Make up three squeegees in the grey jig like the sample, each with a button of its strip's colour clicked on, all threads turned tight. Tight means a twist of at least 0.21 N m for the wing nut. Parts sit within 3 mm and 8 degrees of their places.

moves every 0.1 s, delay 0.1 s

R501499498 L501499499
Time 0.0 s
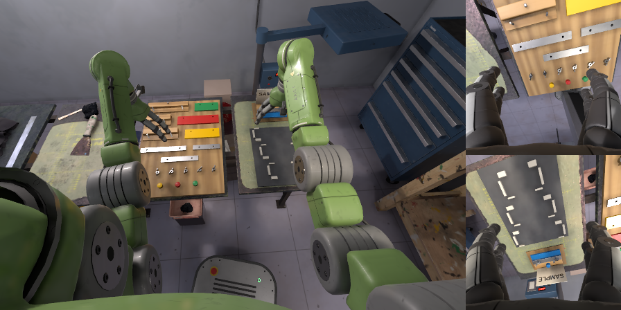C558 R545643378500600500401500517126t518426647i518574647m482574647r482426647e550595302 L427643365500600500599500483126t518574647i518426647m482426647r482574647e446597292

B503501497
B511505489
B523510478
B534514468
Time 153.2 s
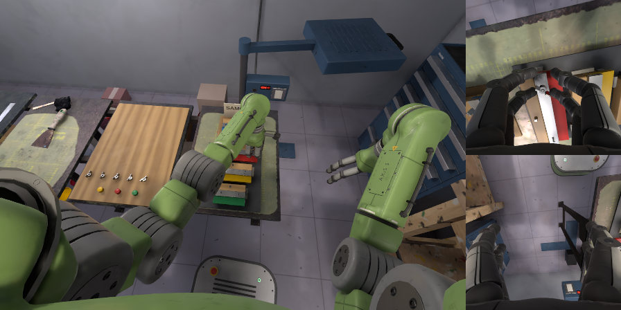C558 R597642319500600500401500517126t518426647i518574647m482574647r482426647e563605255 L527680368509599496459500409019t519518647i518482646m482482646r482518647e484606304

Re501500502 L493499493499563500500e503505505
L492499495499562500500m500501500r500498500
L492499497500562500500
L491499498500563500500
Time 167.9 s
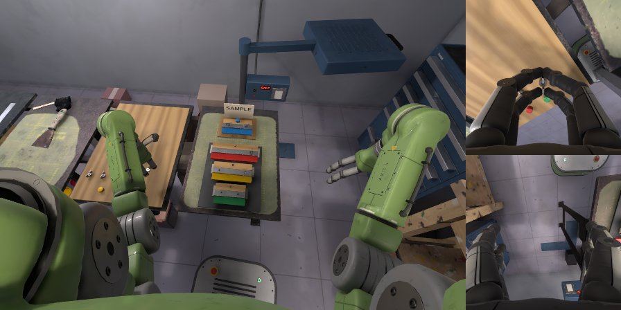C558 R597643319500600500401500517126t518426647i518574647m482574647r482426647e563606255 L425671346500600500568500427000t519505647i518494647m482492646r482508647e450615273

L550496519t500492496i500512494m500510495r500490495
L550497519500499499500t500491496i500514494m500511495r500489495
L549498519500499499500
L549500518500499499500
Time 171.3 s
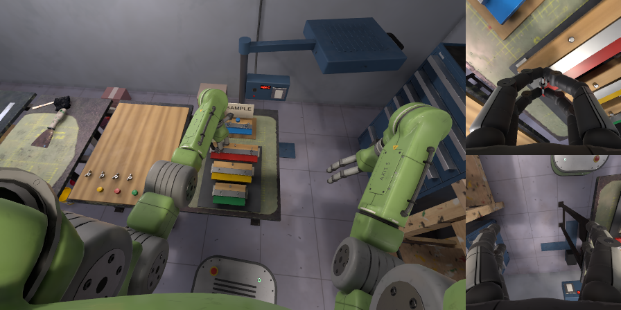C558 R597642319500600500401500517126t518426647i518574647m482574647r482426647e563605255 L488679375500600500572500430000t519504647i518494647m482492646r482508646e468608300

Lt500494497i500509496m500508497r500493497
Li500510496r500492497
Lt500496498i500507497m500505498r500495498
Lt500495498i500509497m500506498r500494498
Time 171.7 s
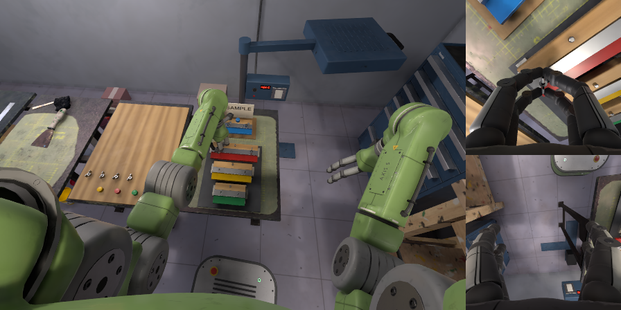C558 R597642319500600500401500517126t518426647i518574647m482574647r482426647e563605255 L488679375500600500572500430000t519505647i518493647m482492646r482508646e468609300

L499499499t500495498i500507497m500505498r500495498
hold
hold
L499501499t500494497i500509496m500507497r500493497
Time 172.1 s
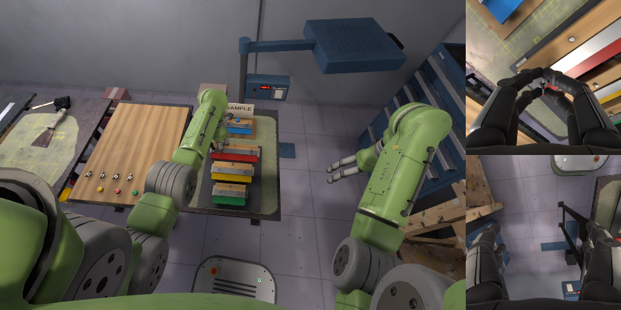C558 R597642319500600500401500517126t518426647i518574647m482574647r482426647e563605255 L488679375500600500572500430000t519505647i518493647m482492646r482508646e468609300

L499503499t500493497i500510496m500508497r500492497
L499503499
L500503499500504500500i500511495m500508497
L500503498500524500500t500492496i500512494m500509496r500490496
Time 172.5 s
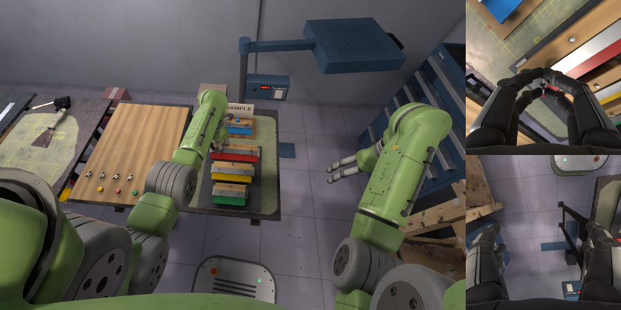C558 R597642319500600500401500517126t518426647i518574647m482574647r482426647e563605255 L487679375500600500572500430000t519505647i518493647m482492646r482508646e468609300

L500502498500545500500t500491496i500513494m500510496r500489495
L500502498500557500500i500514494
L499502498500561500500m500510496
L499502498500561500500
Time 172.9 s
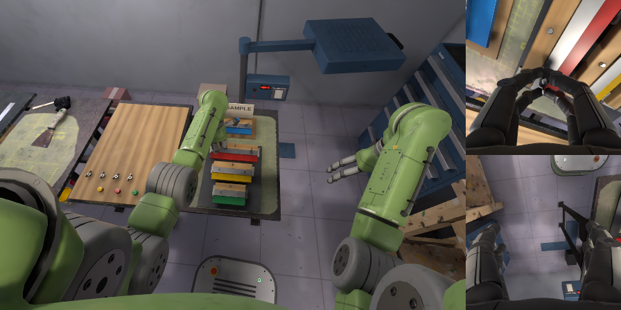C558 R597642319500600500401500517126t518426647i518574647m482574647r482426647e563605255 L488680374500600500527500404000t519505647i518494647m482493646r482508646e468611300

L499502498500561500500
Re500499501 L499502498500561500500e499511499
L498502498499561500500
L498502498499561500500
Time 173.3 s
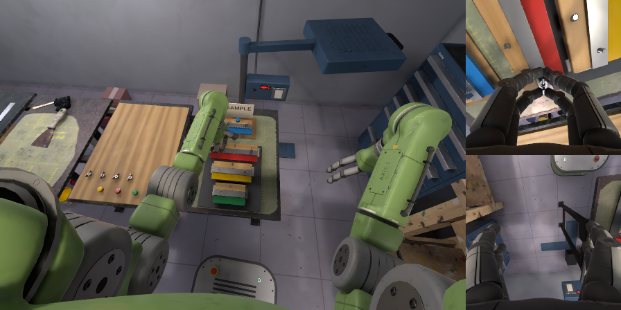C558 R597642319500600500401500517126t518426647i518574647m482574647r482426647e563605255 L488680374499600500444500417000t519505647i518494647m482493646r482508646e468614299

L498502499500562499500
L498502499500562499500
L498501499500561500500
L499501499500561500500
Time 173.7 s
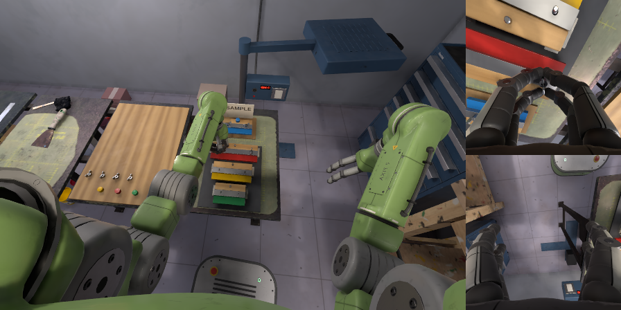C558 R597642319500600500401500517126t518426647i518574647m482574647r482426647e563605255 L487680374500600500401500489000t519505647i518494647m482493646r482508646e468617299

L499502500499561500500
L499502500499561501500
L499501500500557500500
L499501499500538500500
